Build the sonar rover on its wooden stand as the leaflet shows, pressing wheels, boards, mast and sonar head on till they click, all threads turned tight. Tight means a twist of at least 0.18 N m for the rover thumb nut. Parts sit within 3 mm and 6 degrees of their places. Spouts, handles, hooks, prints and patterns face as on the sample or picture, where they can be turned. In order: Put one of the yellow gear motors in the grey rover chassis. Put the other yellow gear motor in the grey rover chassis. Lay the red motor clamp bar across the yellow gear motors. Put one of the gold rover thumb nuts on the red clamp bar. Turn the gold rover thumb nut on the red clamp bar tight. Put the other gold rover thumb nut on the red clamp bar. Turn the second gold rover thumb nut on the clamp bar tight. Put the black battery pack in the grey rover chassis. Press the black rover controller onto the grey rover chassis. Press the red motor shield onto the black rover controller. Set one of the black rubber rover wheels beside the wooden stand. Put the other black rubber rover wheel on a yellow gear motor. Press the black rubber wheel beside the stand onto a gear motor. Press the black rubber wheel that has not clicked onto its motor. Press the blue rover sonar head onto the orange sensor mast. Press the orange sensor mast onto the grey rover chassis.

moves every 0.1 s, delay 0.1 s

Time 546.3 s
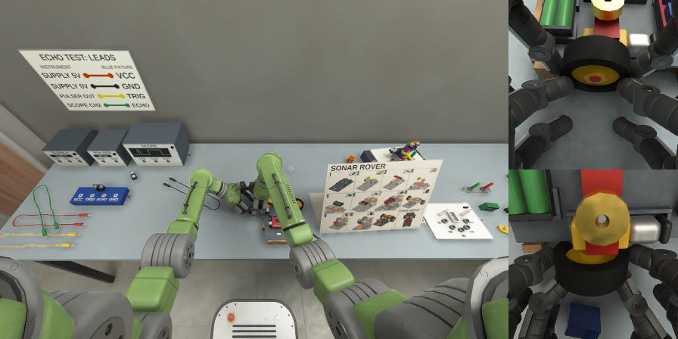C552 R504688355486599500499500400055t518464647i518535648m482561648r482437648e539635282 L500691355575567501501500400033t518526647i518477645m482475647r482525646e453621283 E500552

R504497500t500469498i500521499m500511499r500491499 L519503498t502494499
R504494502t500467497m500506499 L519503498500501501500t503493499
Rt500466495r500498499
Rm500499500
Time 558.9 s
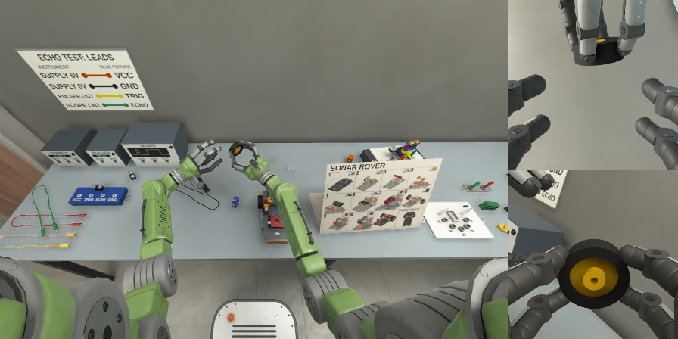C552 R482642386434486574574472561037t519475646i518527646m482527646r482474646e543643266 L463641383576490564492597524074t518545646i518455647m482456647r482545647e441630271 E500552

R491496499494497521500
R495497499497498511500
hold
hold
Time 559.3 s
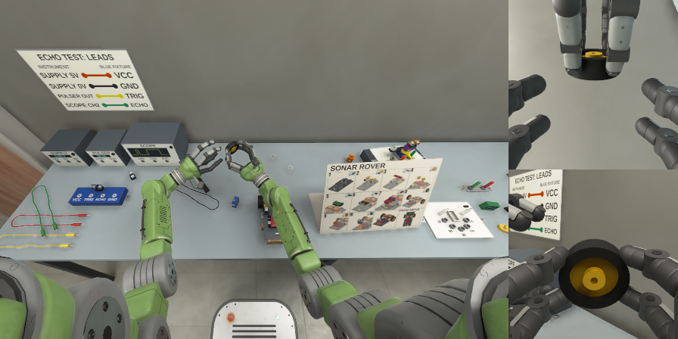C552 R479641386435478573576490564037t519475646i518527646m482527646r482474646e542643267 L463641383576490564492597524074t518545646i518455647m482456647r482545647e441630271 E500552

R501498499
L502499500
L506499503500499499500
L511499506
L514498509
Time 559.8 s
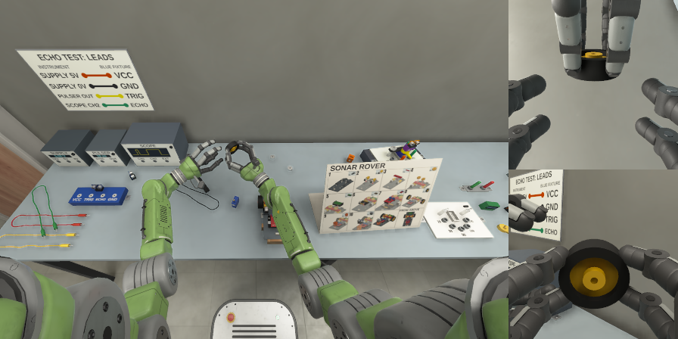C552 R479641386435478573576490564037t519475646i518527646m482527646r482474646e542643268 L464641384576489565493597524074t518545646i518455647m482456647r482545647e441630272 E500552

Rt499513496i501480493m501480493r501519494 L516497512500499500500
L516497513
Ri501480494m501480494r501519494 L516498512
L513497509
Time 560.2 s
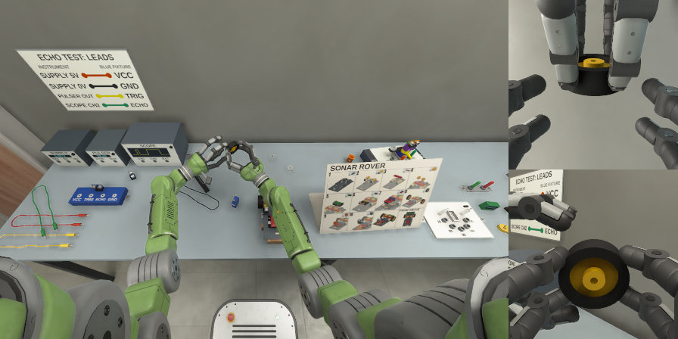C552 R479641386435478573576490564036t519474646i518527646m482527646r482474646e542643268 L470640389575489565493597524074t518545646i518455647m482456647r482545647e442630275 E500552

L509498506
L505499502
hold
hold
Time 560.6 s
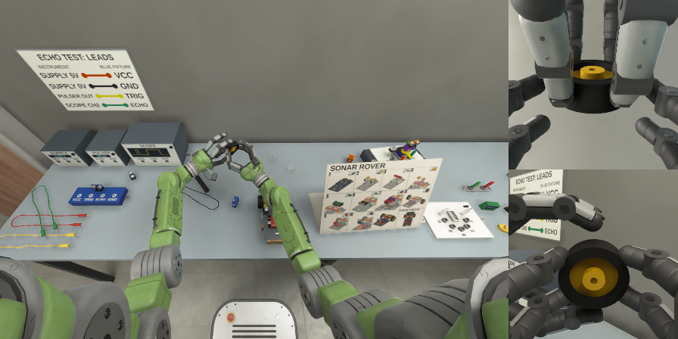C552 R479641386435478573576490564036t519474646i518527646m482527646r482474646e542643267 L473640391575489565493597524074t518545646i518455647m482456647r482545647e443629277 E500552

L500498499
Lt500489500i500509500
Li500512500
Li500511500
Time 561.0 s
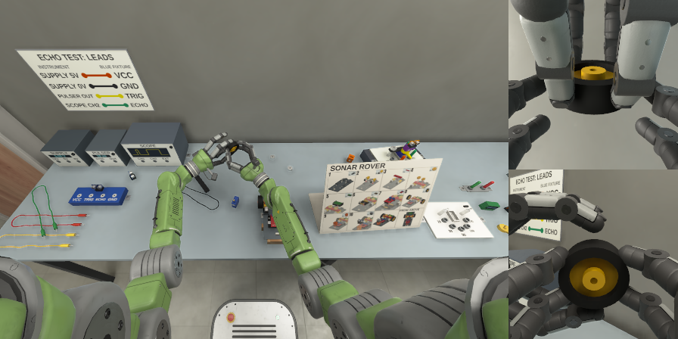C552 R479641386435478573576490564036t519474646i518527646m482527646r482474646e542643267 L473640392575489565493597524060t518537647i518461647m482456647r482545647e443629277 E500552

Li500510500
Li500510500
Li500510499
Lt501499500i500510499
Lt501498500
Lt501497500
Lt501496500
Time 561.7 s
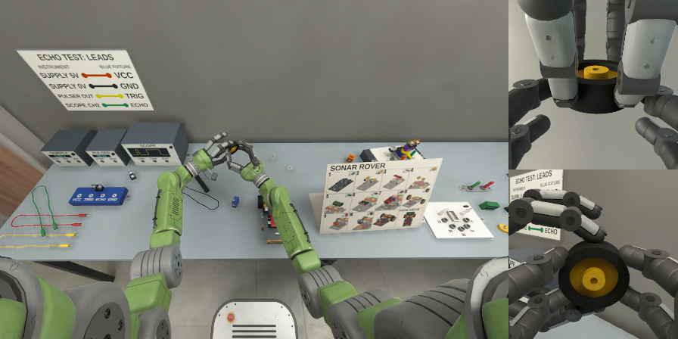C552 R479641386435478573576490564036t518474646i518527646m482527646r482474646e542643267 L473639392575489565493597524050t519534647i518468648m482456647r482545647e443629277 E500552

Lt500495500
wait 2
Rt500510497i501485496m501485496r501514496
Rt500503499i500495499m500495499r500505499
Rt500499500i500501500m500501500r500499500
Rt500499500i500501500m500501500r500499500
Rt500498500i500501500m500501500r500498500
Rt500498500i500502500m500502500r500498500
Rt500494500i500505500m500505500r500495500
Rt500492500i500508500m500509500r500491500
Ri500506500m500509500
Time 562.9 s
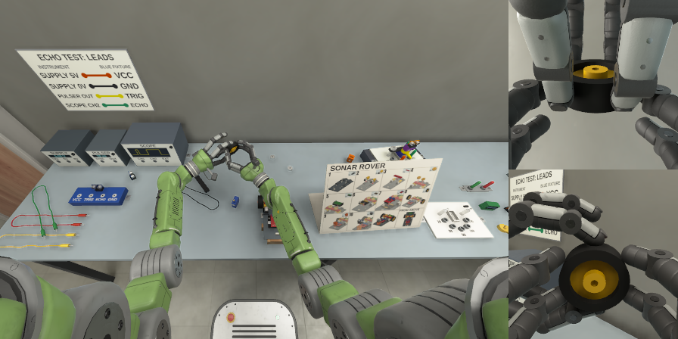C552 R479641386435477573576490564047t519469646i518532646m482533646r482468646e542643267 L473640391575489565493597524050t519535647i518469648m482456647r482545647e443629277 E500552

Rt500496500m500504500r500496500 Lt499499499
R502500498m500499500 Lt499499498
R505501494 Lt499497498
R510503489 Lt500494498
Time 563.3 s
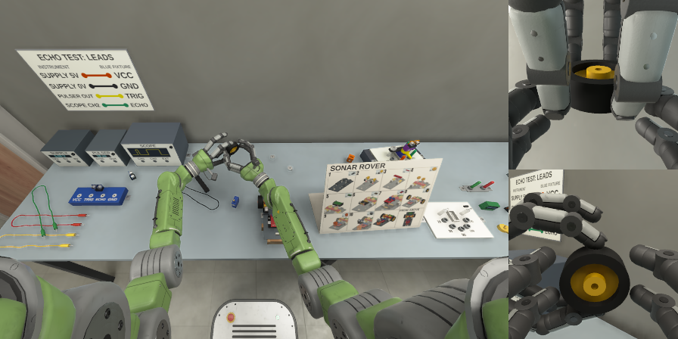C552 R480641386435478573576490564057t519463646i518536646m482538646r482463646e543644267 L473640392575489565493597524051t518538646i518471648m482456647r482545647e443629277 E500552

R515505482 Lt500491498
R519505478 Lt501488499
R520506476
R519505478
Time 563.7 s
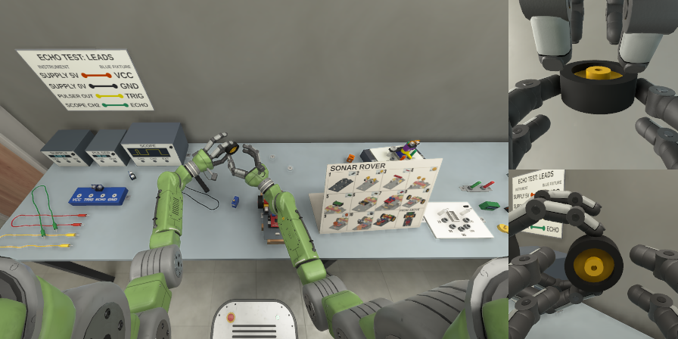C552 R486643379435478573576490564057t519463646i518536646m482537646r482463646e546646258 L473640392575489565493597524050t518534646i518469648m482456647r482545647e443629277 E500552

R515504483
R511503488
R505501493
R502500497
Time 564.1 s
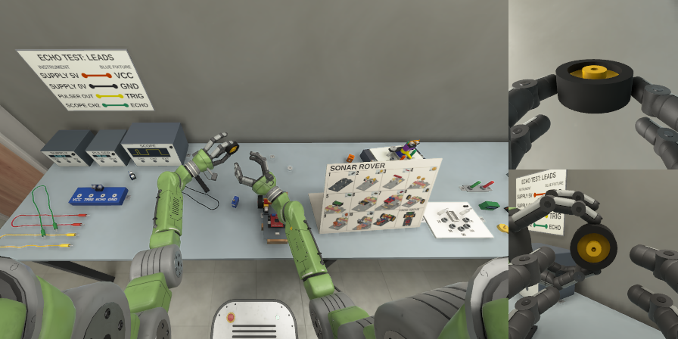C552 R491645373435478573576490564057t519463646i518536646m482537646r482463646e547647252 L473640392575489565493597524050t519533646i518468648m482456647r482545647e443629277 E500552

hold
hold
R509500503 L504501496501500508500
R519500508 L507503492503500516500
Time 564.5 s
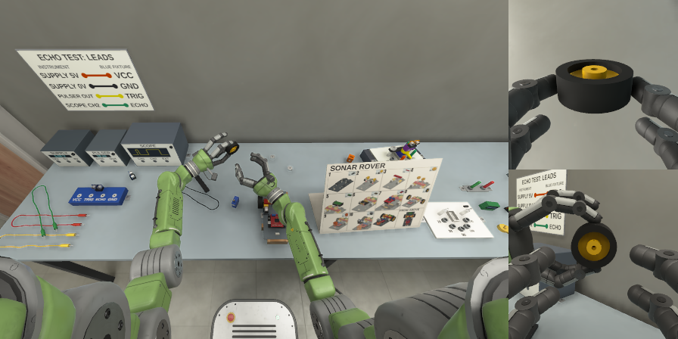C552 R493645373435478573576490564057t519463646i518536646m482537646r482463646e548647253 L474640391575492565490597524050t519533646i518468648m482456647r482545647e443629276 E500552

R531500513497500498500 L509504489505500527500
R539499517493500494500 L511505488506502535500
R542497518486500487500 L511504489507504539500
R541495517480500482500 L510504490506507538500
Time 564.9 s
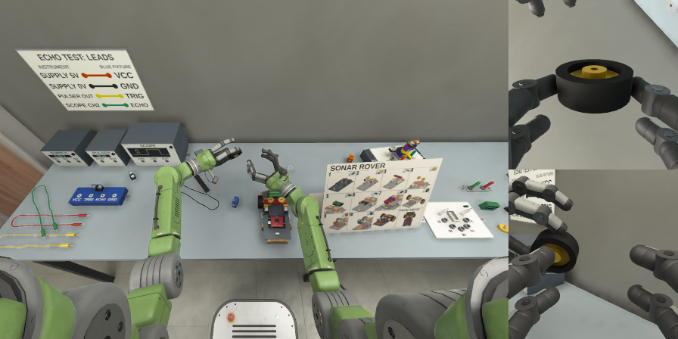C552 R506646380433490574574489566057t519463646i518536646m482537646r482463646e549645257 L478643387574520564450580532050t519533646i518468648m482456647r482545647e445628271 E500552

R534491515475500478500 L509504491506510538500
R526490512471500475500 L509504492505513539500
R518487510470501473500e503485522 L509504492504516539500e507483513
R513486508469502473500e499467549 L509504492503519538500e504488510
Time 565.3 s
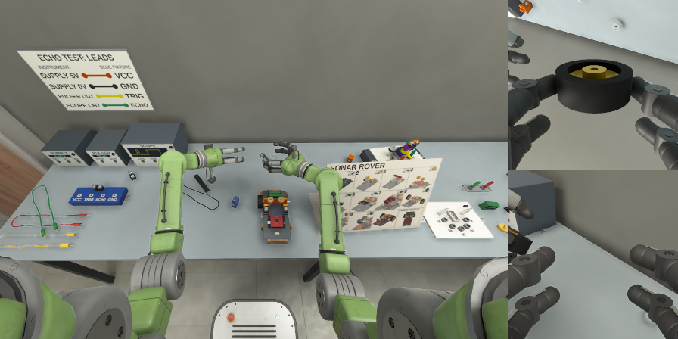C552 R518643385438539568571490570057t519463646i518537646m482537646r482463646e551638268 L481646384564554555423541549050t519533646i518467648m482456647r482545647e448623273 E500552

R508483508469501473500e498476534 L509504492501522537500e510482521
R506481508469500473500 L509504493500524536500
R506482510468500473500 L510505492498526534500
R507477514469500473500 L510504492496527532500
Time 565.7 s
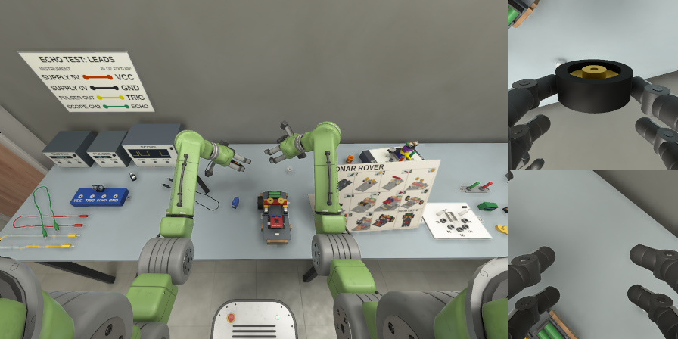C552 R522639388462582542569494573057t519463646i518537646m482537646r482463646e548622293 L484651380544582537433502574050t519533646i518467648m482456647r482545647e453618282 E500552

R509480514472500475500 L510504492494527529500
R510480515476500478500 L510504492493526525500
R511482514480500482500 L510505491492526522500
R511483513484500486500 L511506490490528521500
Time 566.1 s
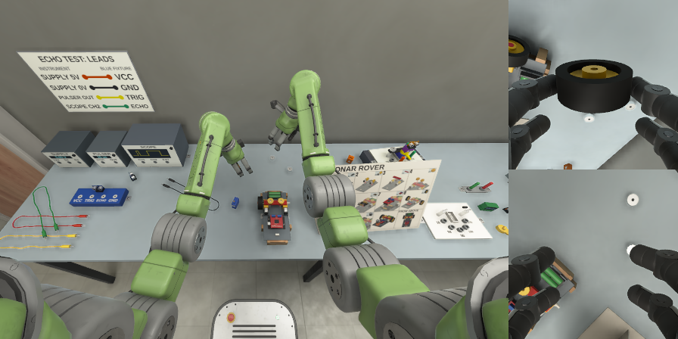C552 R527633394490599510568499574057t519463646i518537646m482537646r482463646e541594314 L488654376520597516467491594050t519533646i518467648m482456647r482545647e460610292 E500552

R509486509489500490500 L512506490490527519500
R505492503 L511505491491521515500
L507504492494514510500
hold
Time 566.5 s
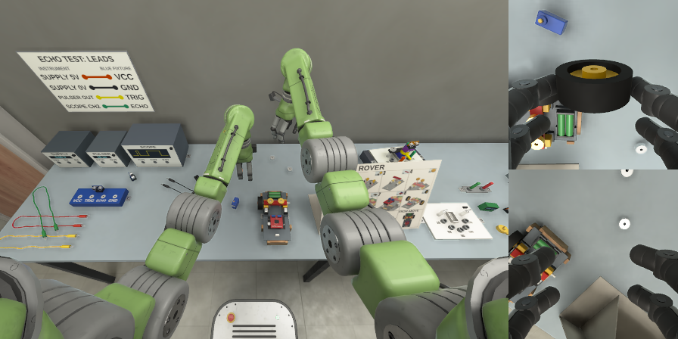C552 R529629396499600500568501574057t519463646i518537646m482537646r482463646e539582320 L491656373501600500499500600050t519533646i518467648m482456647r482545647e468604298 E500552

L501499497499501501500
hold
hold
hold
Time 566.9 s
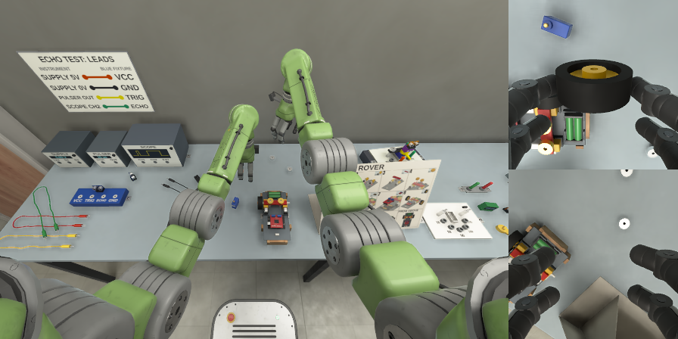C552 R529629396499600500568500574057t519463646i518537646m482537646r482463646e539582321 L491656373500600499500501600050t519533646i518467648m482456647r482545647e468603299 E500552

hold
B500494500
L500499498 B500482500
B501467500
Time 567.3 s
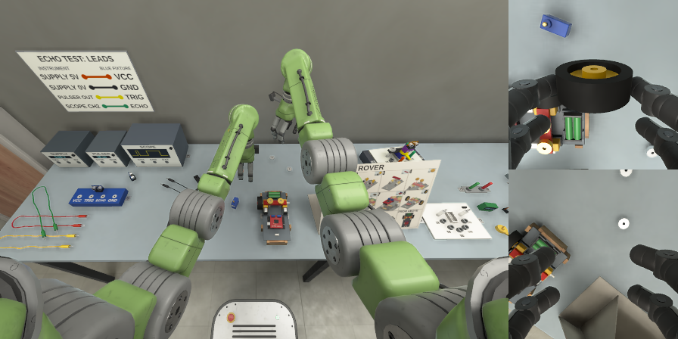C552 R530629396500600500568500574057t519463646i518537646m482537646r482463646e542582321 L492656373501600499500501600050t519533646i518467648m482456647r482545647e471603299 E500552

B501456500
B501450499
B500449499
B500455500
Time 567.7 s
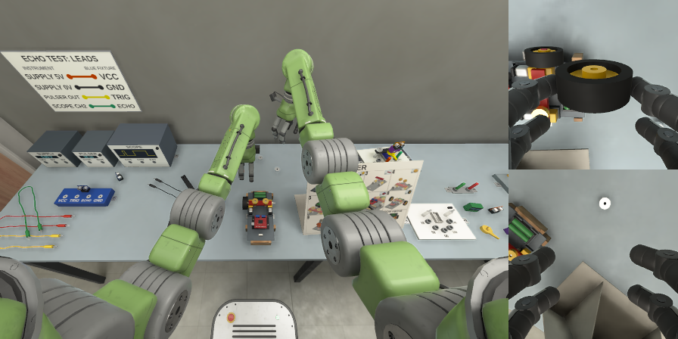C552 R530629396499600500568501574057t519463646i518537646m482537646r482463646e537583321 L492656373500600499500501600050t519533646i518467648m482456647r482545647e466603299 E500552

B500468500
B500483500
hold
hold
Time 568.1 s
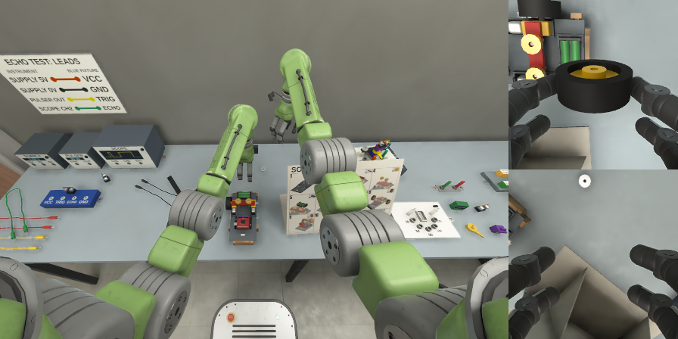C552 R527629396499600500568501574057t519463646i518537646m482537646r482463646e535582321 L489656373500600499500501600050t519533646i518467648m482456647r482545647e464603299 E500552

hold
hold
R506500498500500500500
R505499498
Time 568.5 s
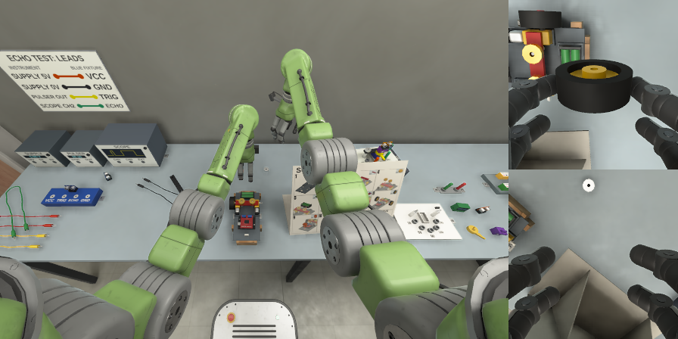C552 R530629396500600500568500574057t519463646i518537646m482537646r482463646e540582321 L492656373500600499500501600050t519533646i518467648m482456647r482545647e469603299 E500552

hold
hold
hold
hold
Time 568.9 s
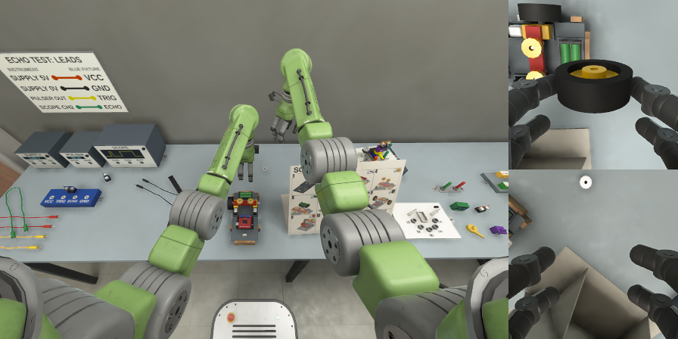C552 R529629396500600500568500574057t519463646i518537646m482537646r482463646e539582321 L491656373500600499500501600050t519533646i518467648m482456647r482545647e468603299 E500552

L505504493
L513509485
L521515476
L526519470
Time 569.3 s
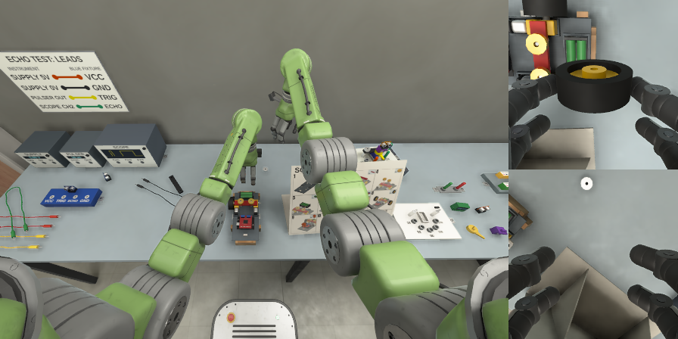C552 R529629396500600500568500574057t519463646i518537646m482537646r482463646e539582321 L496660368500600500500500600050t519533646i518467648m482456647r482545647e470606295 E500552

L528522468
L527521469
L521516476
L514511483
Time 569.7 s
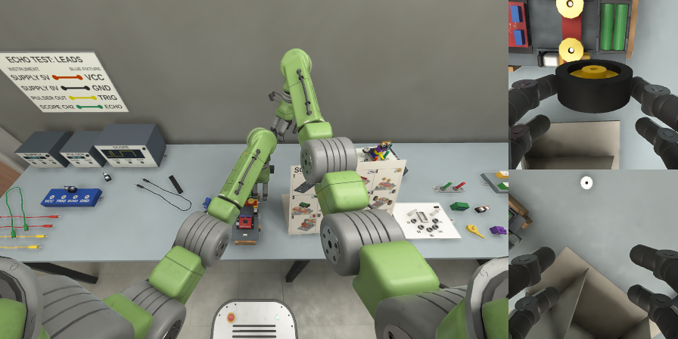C552 R529629397500600500568500574057t519463646i518537646m482537646r482463646e539582321 L507668356500600500500500600050t519533646i518467648m482456647r482545647e472612287 E500552

L508505491500500499500
L502502496
hold
hold
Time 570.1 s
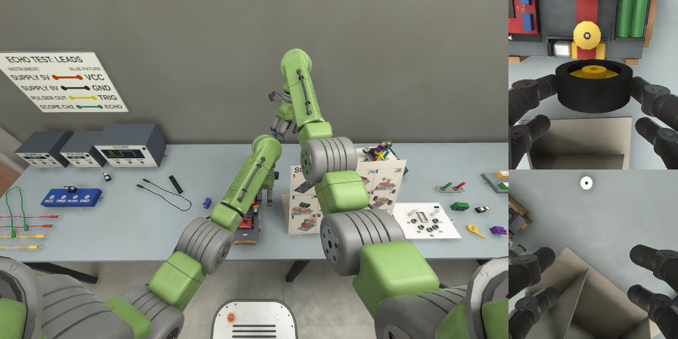C552 R529629397500600500568500574057t519463646i518537646m482537646r482463646e539582321 L509670354501600500500500600050t519533646i518467648m482456647r482545647e473613285 E500552

hold
hold
L506502498
L513506498500501500500
L520514499
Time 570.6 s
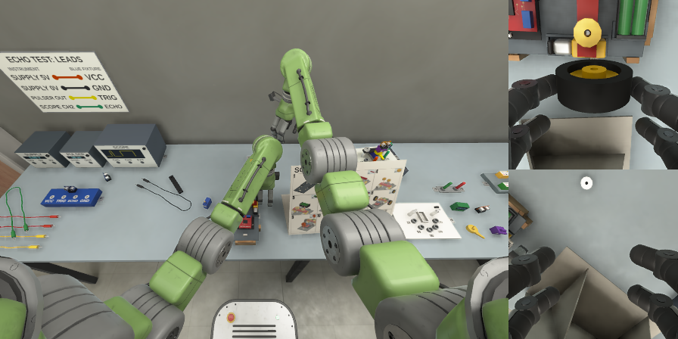C552 R529629397500600500568500574057t519463646i518537646m482537646r482463646e539582321 L511671354501600500500500600050t519533646i518467648m482456647r482545647e474613286 E500552

L521521499500501500500
L514526499501501500500
R500499498 L505527498
L499525498
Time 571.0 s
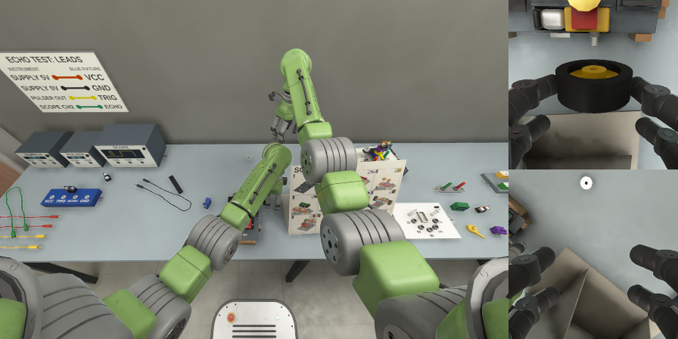C552 R529629397500600500568500574057t519463646i518537646m482537646r482463646e539582321 L517681354500600500501500600050t519533646i518467648m482456647r482545647e477616287 E500552

L497521498
L496515499
L496509499
L497503499
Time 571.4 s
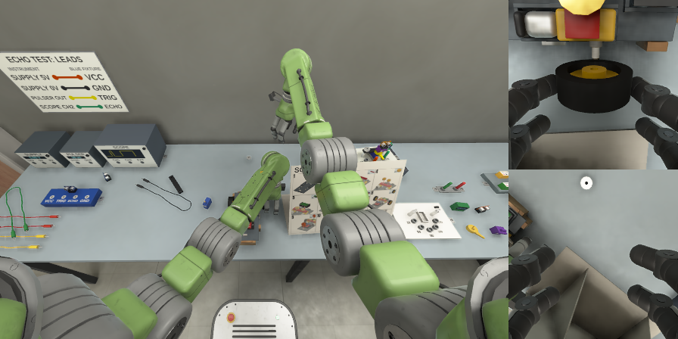C552 R529629397500600500568500574057t519463646i518537646m482537646r482463646e539582321 L516688354500600500502500600050t519533646i518467648m482456647r482545647e477618287 E500552

hold
L499499499
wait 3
L498499499
L496499500
L495499500
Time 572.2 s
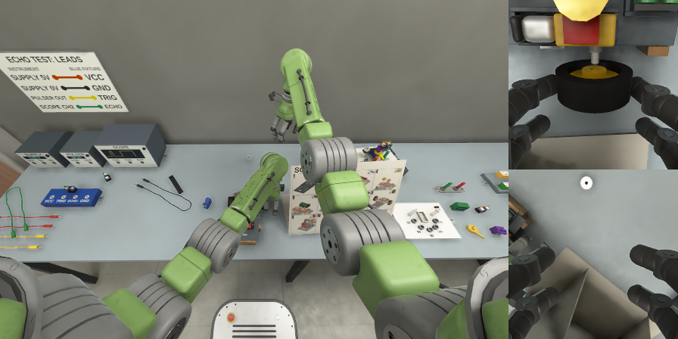C552 R529629397500600500568500574057t519463646i518537646m482537646r482463646e539582321 L515689354500600500501500600050t519533646i518467648m482456647r482545647e476618287 E500552

L495498499
L495499499
L495499499
L495499499
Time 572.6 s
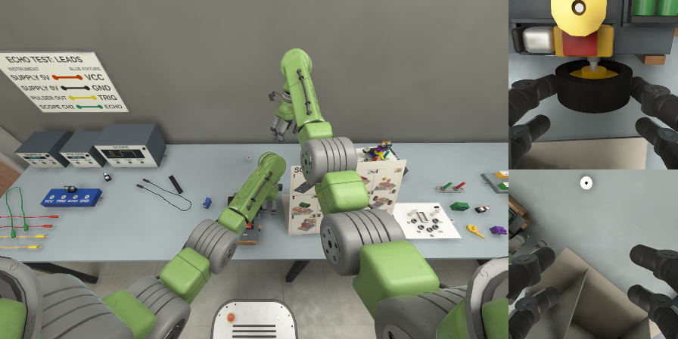C552 R529629397500600500568500574057t519463646i518537646m482537646r482463646e539582321 L514689354501600500501500600050t519533646i518467648m482456647r482545647e475619287 E500552

L495499499
hold
hold
hold
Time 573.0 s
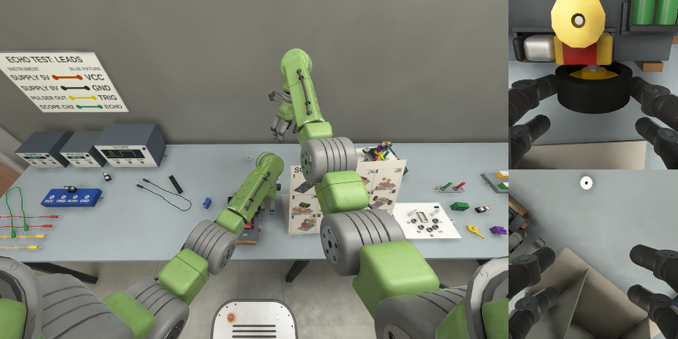C552 R529629397500600500568500574057t519463646i518537646m482537646r482463646e539582321 L512689354501600500501500600050t519533646i518467648m482456647r482545647e474619286 E500552

hold
Lt500517500i500502498
Lt500520500i500501498
Lt500521499i500500498
Lt500505499i500502498
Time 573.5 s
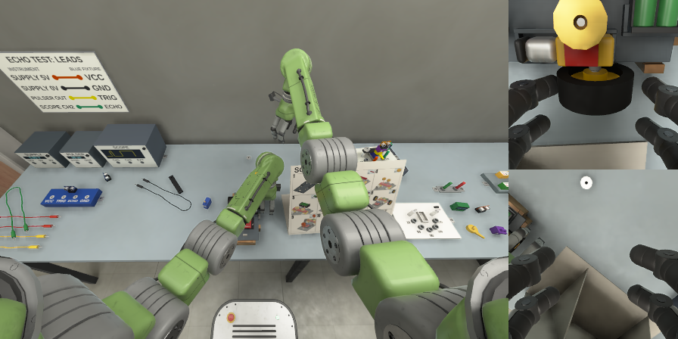C552 R529629397500600500568500574057t519463646i518537646m482537646r482463646e539582321 L512689354500600500501500600069t519551646i518467646m482456647r482545647e474619286 E500552

L499499499t500495500i500504499
Lt500492500i500507499
Lt500494500i500508500
Lt500497500i500507501
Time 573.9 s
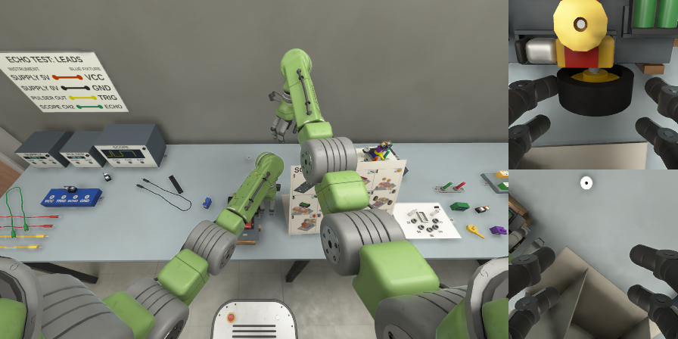C552 R529629397500600500568500574057t519463646i518537646m482537646r482463646e539582321 L512689354500600500501500600062t519546646i518468646m482456647r482545647e474619286 E500552

Li500506501
Li500506501
hold
Li500507499
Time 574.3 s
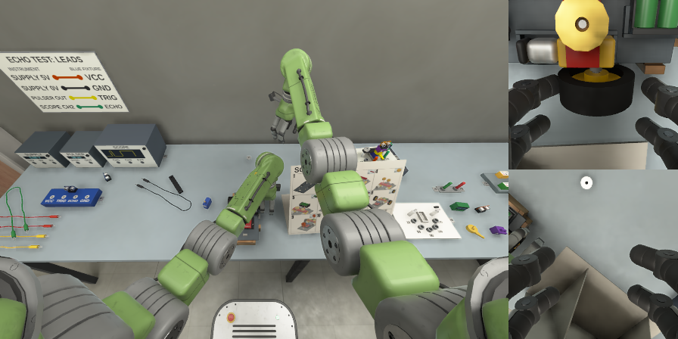C552 R529629397500600500568500574057t519463646i518537646m482537646r482463646e539582321 L512689354500600500501500600060t519545646i518468648m482456647r482545647e474619286 E500552

Li500506498
L499499500500501500500i500503498
L500499500500505500500i500501498
L501499499500509500500i500501498
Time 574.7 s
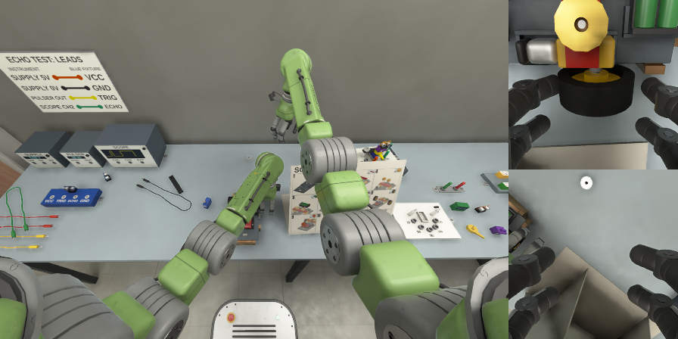C552 R529629397500600500568500574057t519463646i518537646m482537646r482463646e539582321 L512689354500600500502500600061t519545646i518468647m482456647r482545647e474619287 E500552

L502499497500513500500i500503498
L502499497500517500500i500505498
L502499496501519500500i500507499
L502499496501518500500i500509500
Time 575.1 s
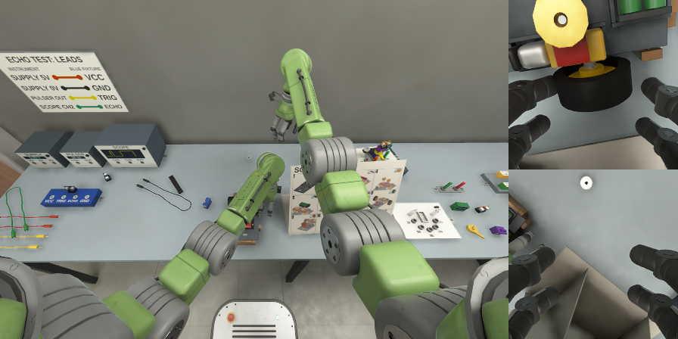C552 R529629397500600500568500574057t519463646i518537646m482537646r482463646e539582321 L513689353500600500525500597062t519545646i518467646m482456647r482545647e475620286 E500552

L502499496500516500500i500508501
L502499497500514500500i500507501
L501498499500509499500i500508500
Li500509499
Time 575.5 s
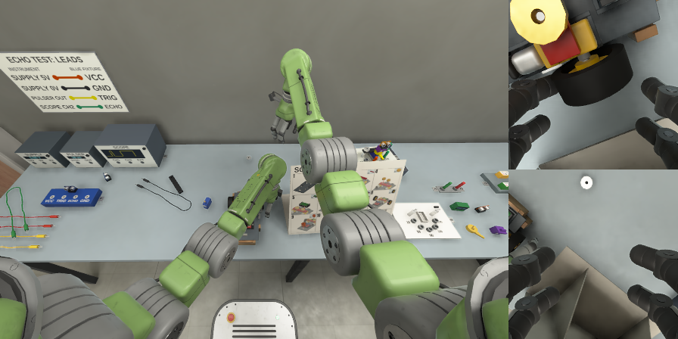C552 R529629397500600500568500574057t519463646i518537646m482537646r482463646e539582321 L514689352500600500543500590061t519545646i518467648m482456647r482545647e475621285 E500552

Li500510498
Li500509498
Lt500490501i500505498
Lt500487502i500501499
Lt500489502i500503498
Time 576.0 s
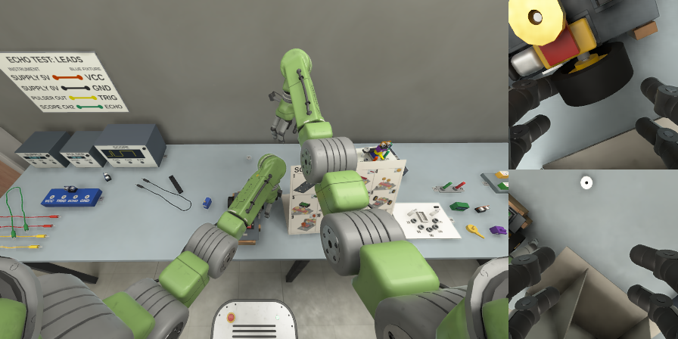C552 R529629397500600500568500574057t519463646i518537646m482537646r482463646e539582321 L514689352501600499543500590056t519539647i518467647m482456647r482545647e475621285 E500552

Lt500488501i500505498
Lt500487500i500507498
Lt500486500i500510498
Lt500486499i500511499
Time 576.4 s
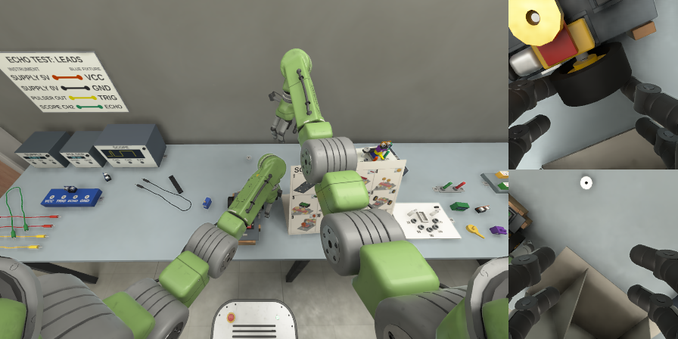C552 R529629397500600500568500574057t519463646i518537646m482537646r482463646e539582321 L514689352501600499543500590040t519523648i518467646m482456647r482545647e475621285 E500552

Lt500489499
hold
Lt499496499i500510499
Lt499494498i500511499
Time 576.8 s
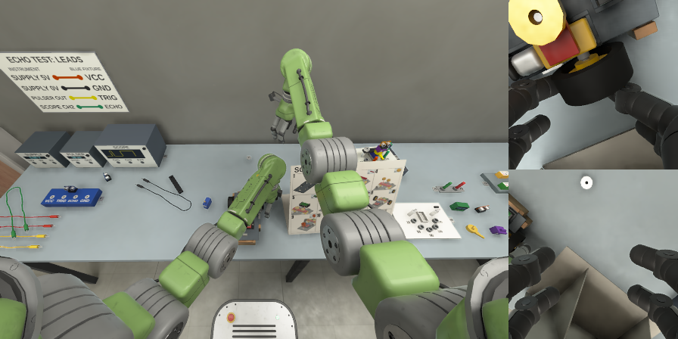C552 R529629397500600500568500574057t519463646i518537646m482537646r482463646e539582321 L514689352501600499543500590028t519512648i518468647m482456647r482545647e475621285 E500552

Lt499493497i500511498
Lt500493496i500512497
L499499500i500513496
L497499500t501496497
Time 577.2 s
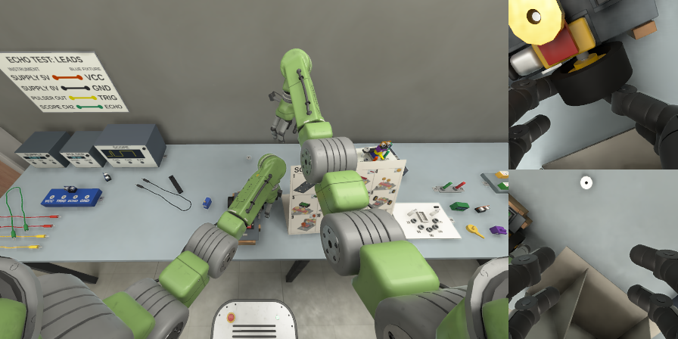C552 R529629397500600500568500574057t519463646i518537646m482537646r482463646e539582321 L514689352501600499543500590024t518508646i518468647m482456647r482545647e475621285 E500552

L495499500t502498499i500514496
L493500500501496500500t503499500i500514497
L491501500501493501500t504499501
L488502500500491501500t504499502i500513498
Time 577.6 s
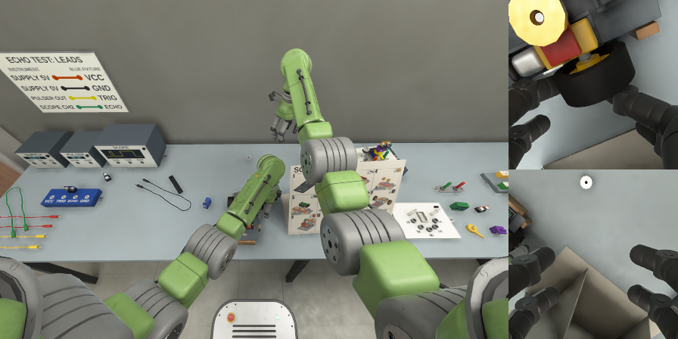C552 R529629397499600500568500574057t519463646i518537646m482537646r482463646e538582321 L513689352501600500540499591025t518510646i518470646m482456647r482545647e473621284 E500552

L487503501500492501500
L486504501
L484505501500497501500t500493496i500496501
L484505501t500489493i500493501
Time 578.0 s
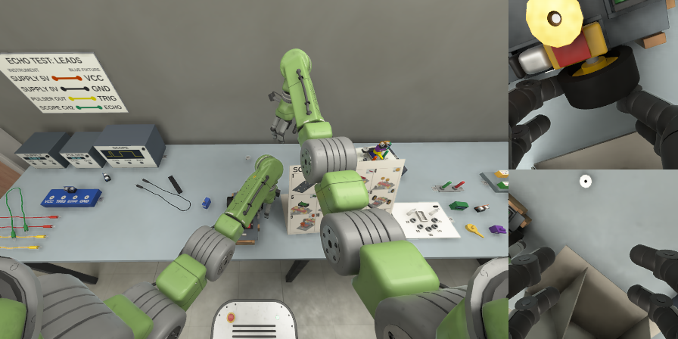C552 R529629397499600500568500574057t519463646i518537646m482537646r482463646e537582322 L511689352502600501534499594027t518515650i518472646m482456647r482545647e471622284 E500552

L485505500t501486491i500491501
Lt504482489i500492500
Lt506480488i500495500
Lt507479489i500498500
